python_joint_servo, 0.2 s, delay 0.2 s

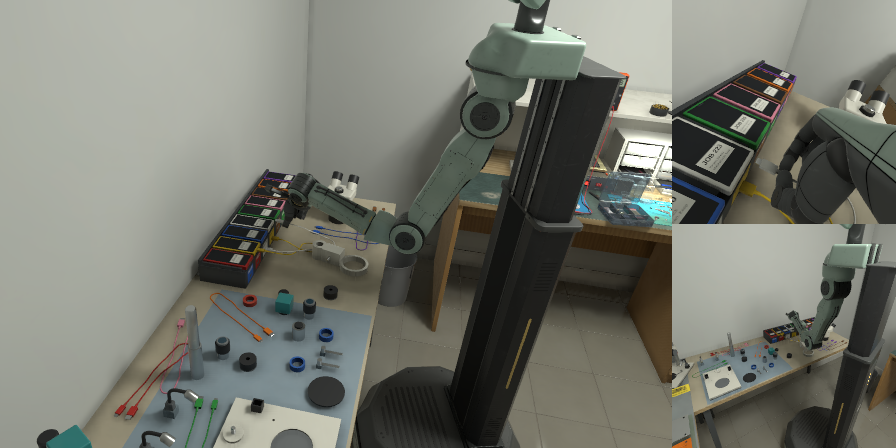R joints 27 14 93 -35 -85 83, 543 -358 843, 27 -9 -96, -31 -95 1, 0, tips 22 45 129, 25 63 131, 8 54 76, -13 52 67. Torso joints 665. Base. Camera 572 1127 1745, -11 -85 -52, -99 9 6
arm.servo_j([0.468, 0.246, 1.618, -0.605, -1.489, 1.445])
arm.gripper.move(0.000)
arm.move_thumb(0.022, 0.045, 0.129)
arm.move_index(0.025, 0.063, 0.131)
arm.move_middle(0.008, 0.054, 0.076)
arm.move_ring(-0.013, 0.052, 0.067)
torso.move(0.665)
base.move(0.000, 0.000, 0.000)

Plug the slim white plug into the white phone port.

arm.servo_j([0.456, 0.236, 1.581, -0.602, -1.453, 1.463])
arm.move_thumb(0.023, 0.048, 0.127)
arm.move_index(0.026, 0.059, 0.129)
arm.move_middle(0.008, 0.053, 0.079)
arm.move_ring(-0.013, 0.051, 0.070)
